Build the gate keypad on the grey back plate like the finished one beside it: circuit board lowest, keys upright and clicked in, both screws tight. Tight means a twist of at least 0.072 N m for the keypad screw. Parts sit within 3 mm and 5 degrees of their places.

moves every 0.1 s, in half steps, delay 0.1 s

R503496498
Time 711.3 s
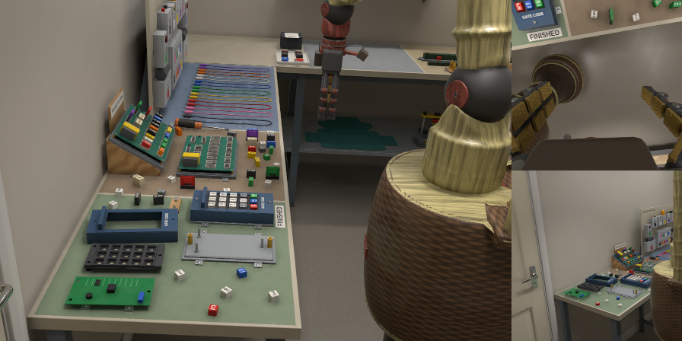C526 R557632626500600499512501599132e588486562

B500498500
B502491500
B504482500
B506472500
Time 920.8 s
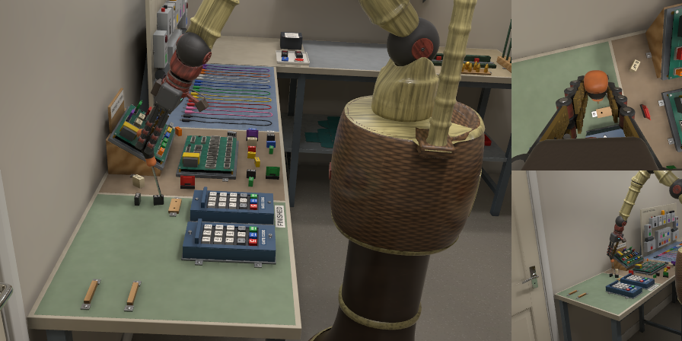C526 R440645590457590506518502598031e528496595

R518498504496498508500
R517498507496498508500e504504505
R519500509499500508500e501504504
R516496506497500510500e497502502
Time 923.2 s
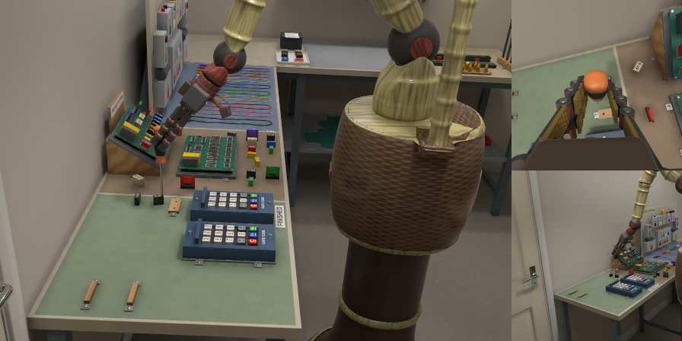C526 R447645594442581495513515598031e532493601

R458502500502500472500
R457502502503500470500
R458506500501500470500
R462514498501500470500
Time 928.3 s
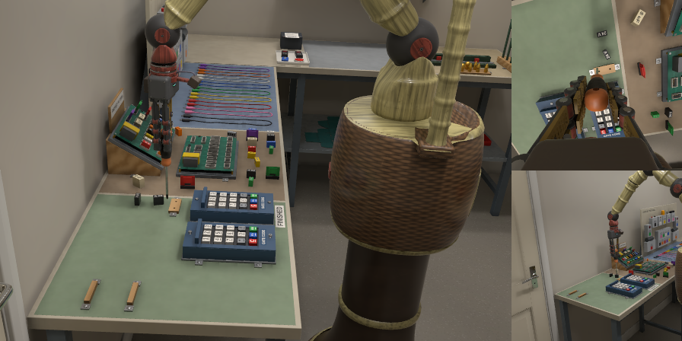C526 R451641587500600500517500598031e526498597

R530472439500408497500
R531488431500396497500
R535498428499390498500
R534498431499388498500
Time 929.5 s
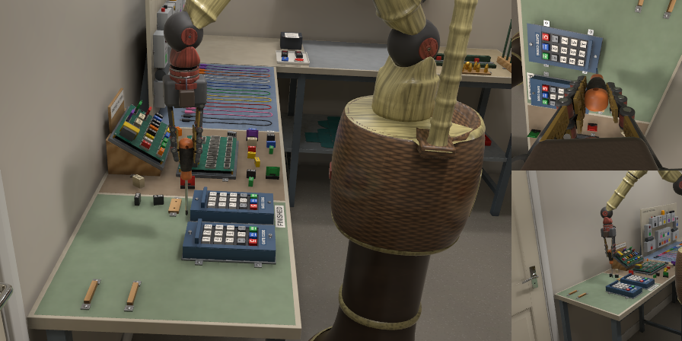C526 R468634550501600502404502472031e538492579

R513524483500468500500
R505526494
R503516500
hold
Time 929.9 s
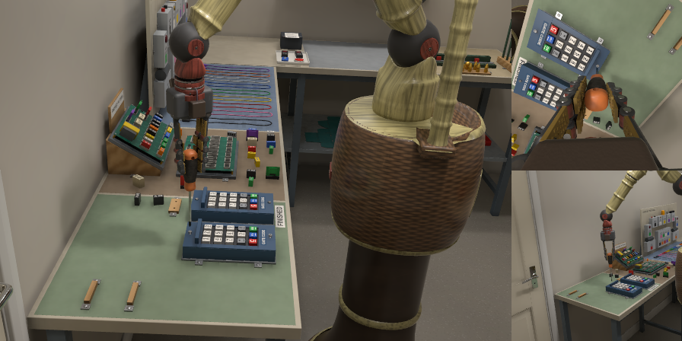C526 R471639545501600502415502448031e537494575

R502494503498500501500
hold
hold
hold
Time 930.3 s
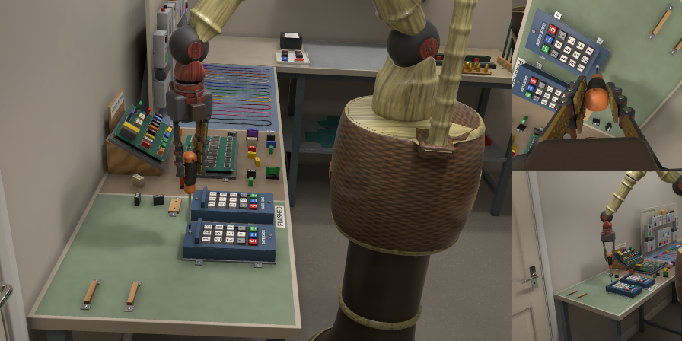C526 R471639545501600502415501448031e537494575

R503496500500480500500
R503496500500460500500
R503496500500442500500
R503498500500436500500
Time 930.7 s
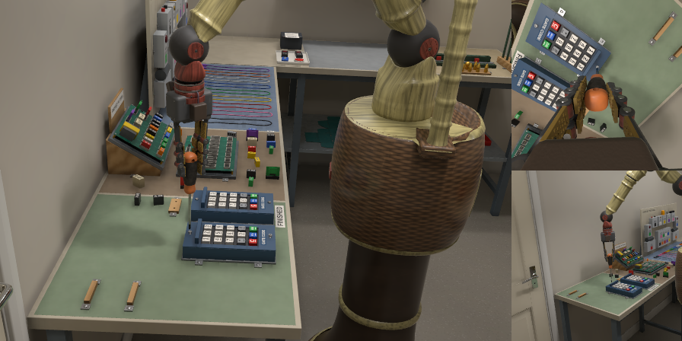C526 R471639545501600502422502437031e537494575

R503498500500442500500
R503500500500456500500
R503506500500476500500
R504512502500494500500
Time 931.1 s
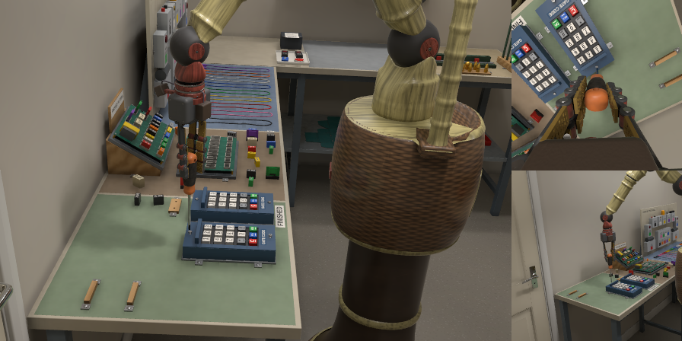C526 R471640545500600502451502413031e537494575

R504508502500516500500
R501500502498536501500
R501500502498554501500
R501500502498566501500
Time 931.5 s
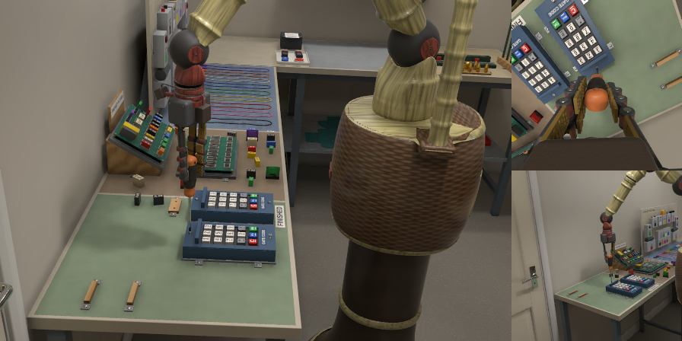C526 R471641545501600502446502416031e536495575

R501500502498566501500
R501500502498556501500
R501500502498534501500
hold
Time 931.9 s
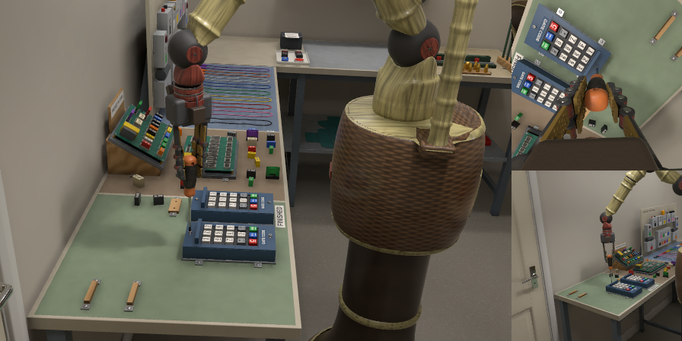C526 R471641545501600502416502445031e535496575

R502500503498504501500
hold
hold
R503500500500528503500
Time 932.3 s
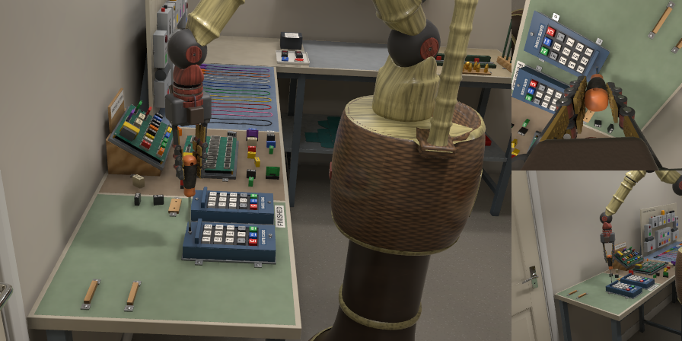C526 R470641545502600502413502451031e535496575

R503500500500556503500
R501500502498588501500
R501500504498606501500
R501500504498618501500
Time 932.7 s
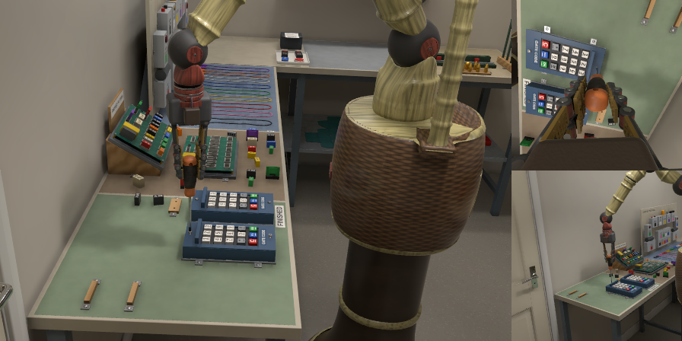C526 R471641545501600502402502481031e535496575

R504500505498622501500
R504500505498624501500
R505502504498624501500
R504502502498624501500
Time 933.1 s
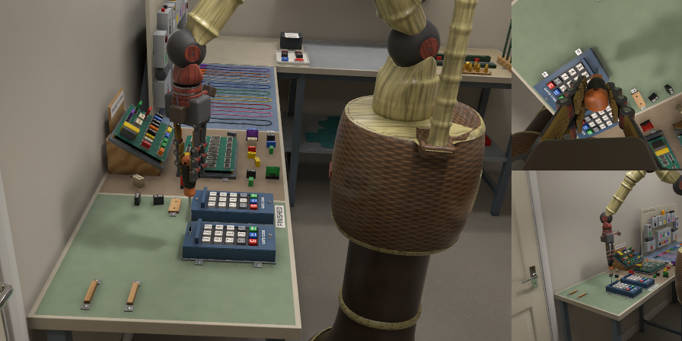C526 R470641545502600500419501559031e535496576

R504502502498624501500
R504502502498624501500
R504502502497624502500
R504502502497624502500
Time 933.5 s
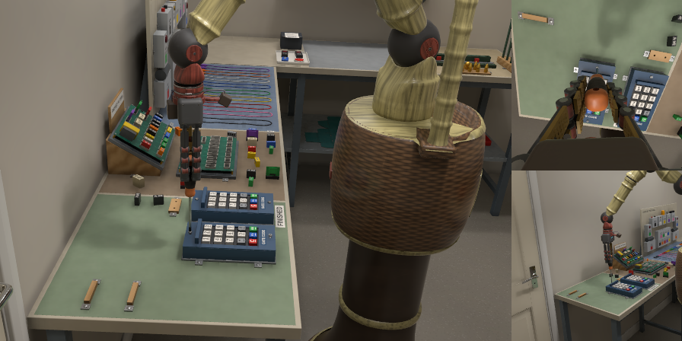C526 R470641545501600500490500599031e536496576

R504502502496624501500
R506502501496624501500
R506502501497624502500
R506502501497624502500
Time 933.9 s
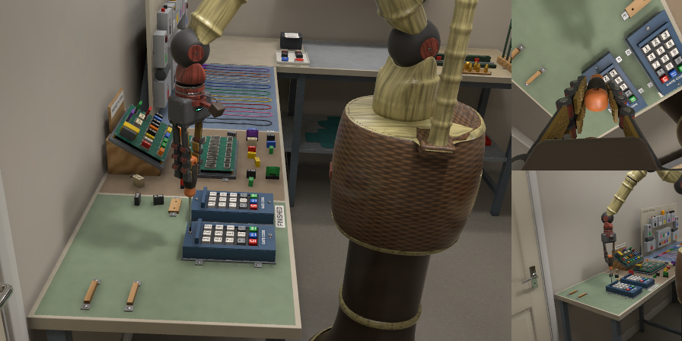C526 R471641546500600499567501574031e536495576

R503502500497624502500
R503502500497620502500
R503502500498614501500
R503502500498598501500
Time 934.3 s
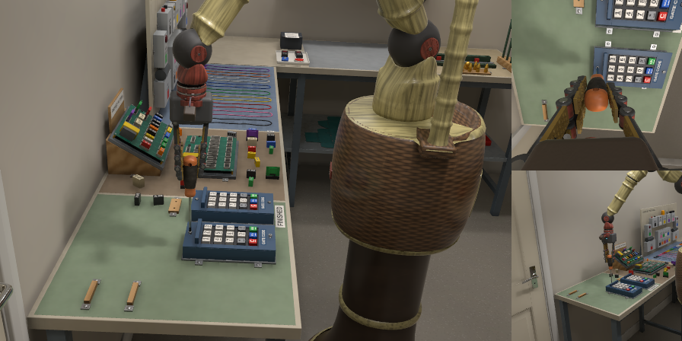C526 R471641545499600500600501500031e537495576

R504502502498580501500
R504502502497550502500
hold
hold
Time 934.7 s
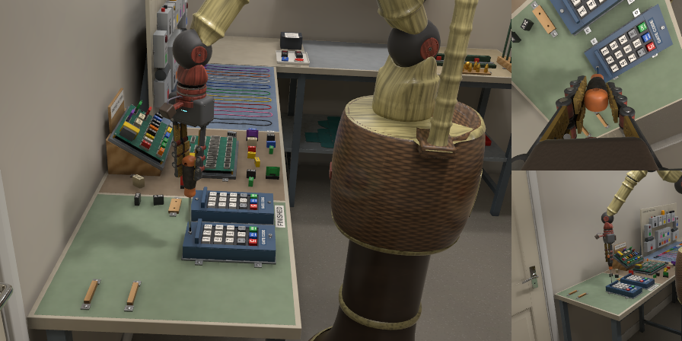C526 R471641545498600501585502448031e537495575

hold
R503494500500494500500
R504490502500480500500
R504488502500450500500
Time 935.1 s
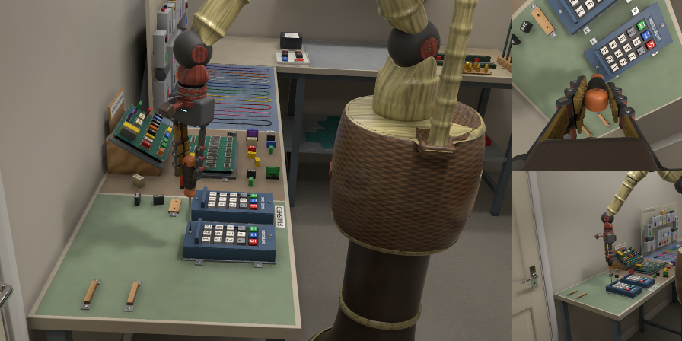C526 R471641545498600501586502449031e537495575

R504490505497420500500
R504492505500396500500
R501496504500384500500
R501496502500378500500
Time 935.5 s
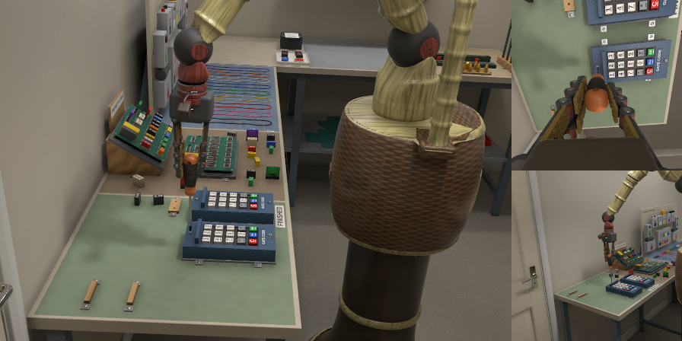C526 R471640545498600499600502504031e538494576

R501496502502378499500
R501496502500378500500
R501496502500378500500
R502496503500376500500
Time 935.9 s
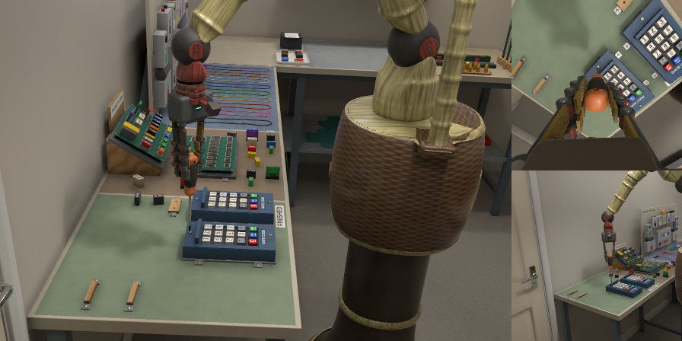C526 R471640545500600498564502577031e538495577

R502496503501376502500
R501496502501378502500
R503496500500378500500
R501494502502376499500
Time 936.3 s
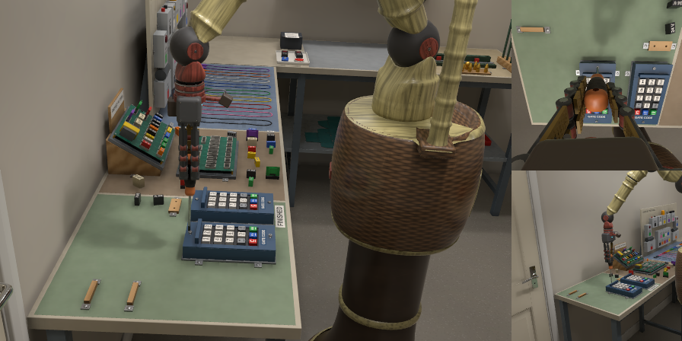C526 R471641545501600499484502599031e537495577

R501496502502376499500
R500496500500378500500
R503496500500378500500
R504496502500378500500
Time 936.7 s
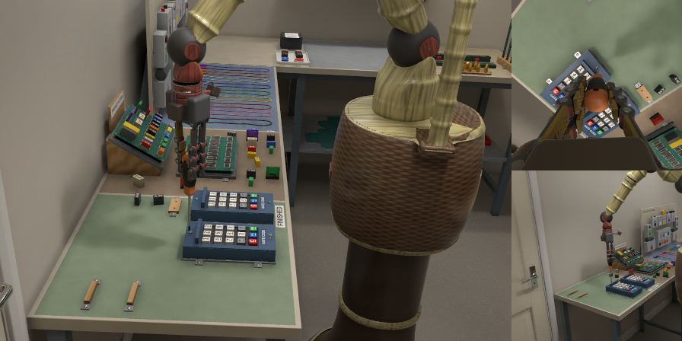C526 R470640545502600500416502554031e537496576

R504496502501376502500
R503496500500376500500
R503496500500378500500
R503496500500384500500
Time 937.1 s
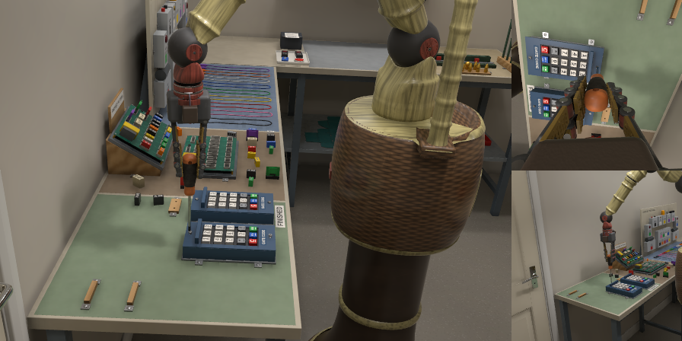C526 R471640545502600501404502472031e537496576

R504496502500394500500
R504494502500410500500
R504494502500428500500
R503496500500458500500
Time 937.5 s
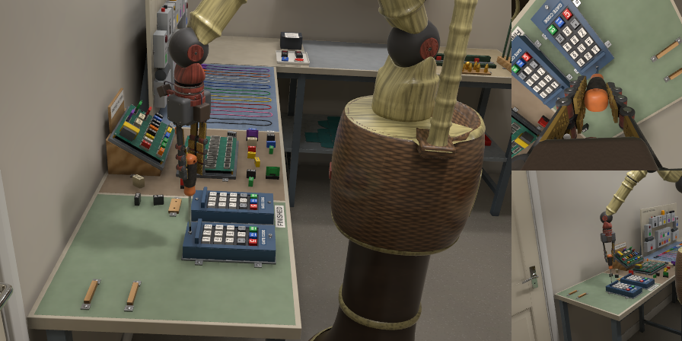C526 R471640545501600502444502417031e537496576

hold
R503496500500498500500
hold
hold
R502496503
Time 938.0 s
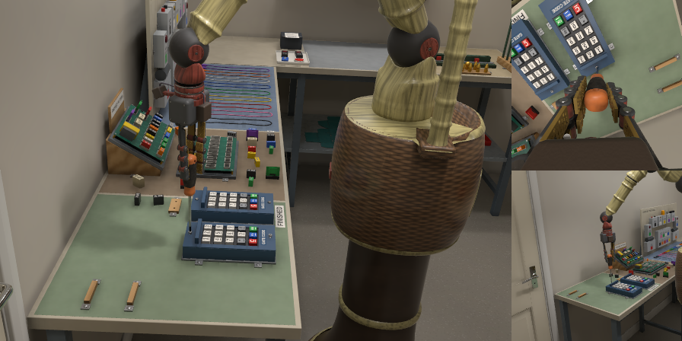C526 R471640545501600502455502411031e538496575

R502496503
R504496505
hold
hold
hold
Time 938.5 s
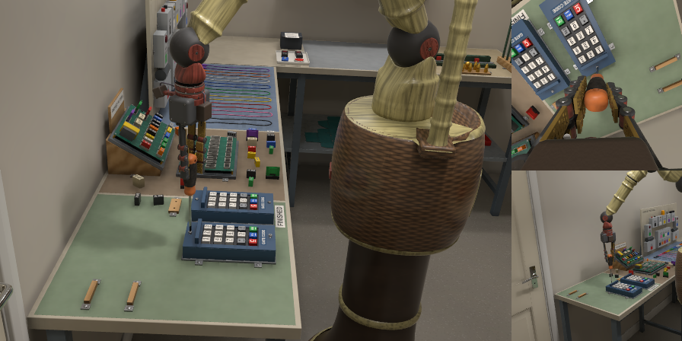C526 R471640545500600502455502411031e538496576

R504502502501498502500
R506506501502502503500
R506506501502526503500
R503500500501556502500
R501500502500588500500
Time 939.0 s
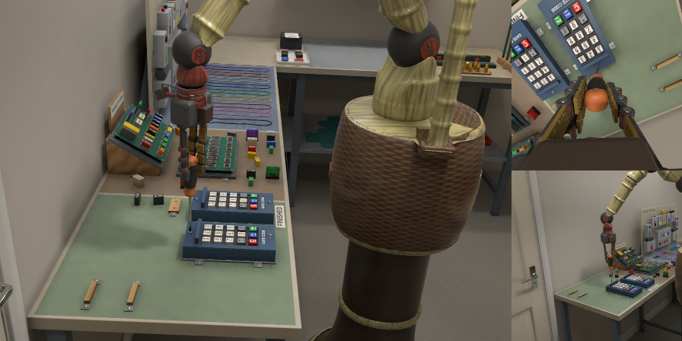C526 R471641545499600503450502413031e538496575

R500500503498610501500
R500500503498622501500
R501500504498626501500
R502500503498626501500
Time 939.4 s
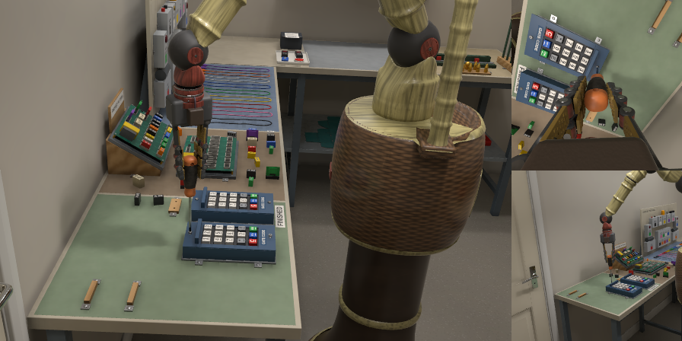C526 R471641545502600503406503465031e537497575

R502500503498628501500
R502500503500628500500
R501500504500626500500
R504500505498626501500
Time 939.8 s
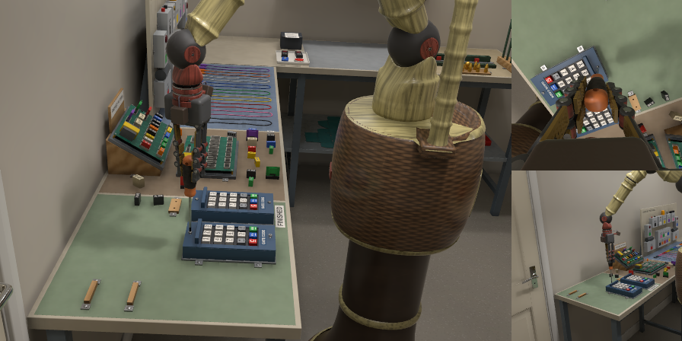C526 R471642545503600501413502550031e536498576

R504500505498626501500
R504500505498626501500
R504500505500626500500
R505500504498628501500
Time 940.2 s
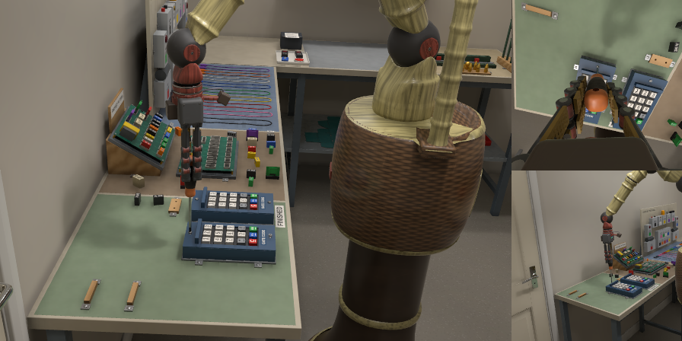C526 R470642546503600498481502598031e536497577

R505500504498628501500
R505500504498626501500
R504500502498626501500
R506500501498626501500
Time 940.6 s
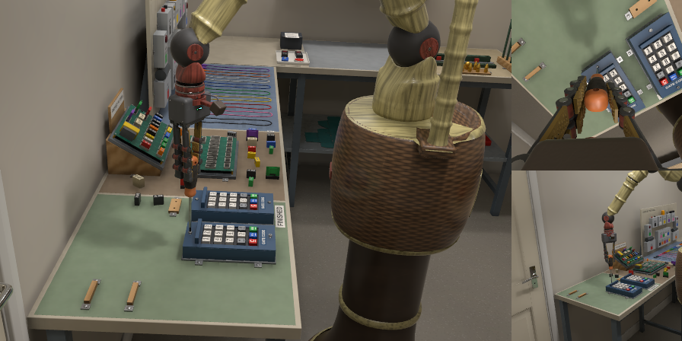C526 R471642546500600497563502577031e537496578

R506500501498626501500
R506500501498622501500
R504500502498618501500
R504500502498602501500
